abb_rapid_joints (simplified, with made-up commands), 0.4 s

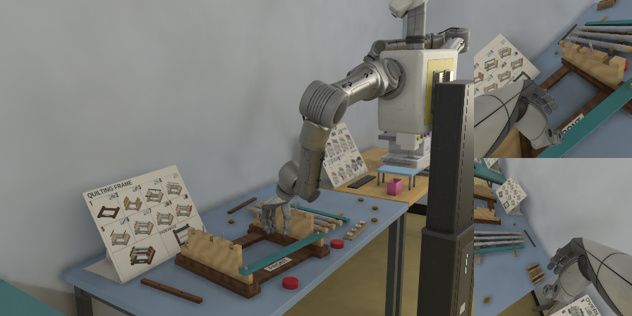R joints 63 106 -58 120 113 -49 -11, 532 -426 534, -1 0 -100, 77 64 -1, 31, tips 15 27 134, 25 74 136, 6 74 136, -11 74 131. L joints -29 86 -40 118 -18 -22 91, 278 471 140, -12 0 -99, -99 11 12, 41, tips 14 -22 134, 25 -79 135, 7 -80 135, -11 -80 132. Torso joints 933. Base. Camera -687 1619 739, 69 -68 -22, -71 -71 -3
T_ROB_R: MoveAbsJ [63.2,105.6,-58.4,120.5,112.9,-49.2,-10.7], v10, fine, tool0;
T_ROB_R: g_MoveTo 30.5;
T_ROB_R: Set_thumb [14.7,27.4,134.4];
T_ROB_R: Set_index [25.4,74.0,135.6];
T_ROB_R: Set_middle [6.0,74.2,135.9];
T_ROB_R: Set_ring [-11.5,74.3,131.4];
T_ROB_L: MoveAbsJ [-29.3,85.6,-39.8,117.8,-18.0,-21.8,91.1], v10, fine, tool0;
T_ROB_L: g_MoveTo 41.4;
T_ROB_L: Set_thumb [13.8,-21.8,134.1];
T_ROB_L: Set_index [25.2,-79.3,135.3];
T_ROB_L: Set_middle [6.7,-79.6,135.3];
T_ROB_L: Set_ring [-11.2,-80.3,131.6];
Set_torso [933.3];
Set_base [0.0,0.0,0.0];

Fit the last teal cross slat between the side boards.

T_ROB_R: MoveAbsJ [63.1,105.8,-58.4,120.7,113.0,-49.0,-10.7], v10, fine, tool0;
T_ROB_R: g_MoveTo 30.6;
T_ROB_R: Set_thumb [14.8,26.8,134.4];
T_ROB_R: Set_index [25.3,74.3,135.8];
T_ROB_R: Set_middle [6.0,73.7,135.9];
T_ROB_L: MoveAbsJ [-3.7,94.1,-57.1,126.1,1.9,-22.4,73.7], v300, fine, tool0;
T_ROB_L: Set_thumb [13.7,-21.5,134.1];
T_ROB_L: Set_index [25.2,-79.0,135.3];
T_ROB_L: Set_middle [6.7,-79.2,135.3];
T_ROB_L: Set_ring [-11.2,-80.6,131.6];
Set_base [-0.2,0.1,0.0];
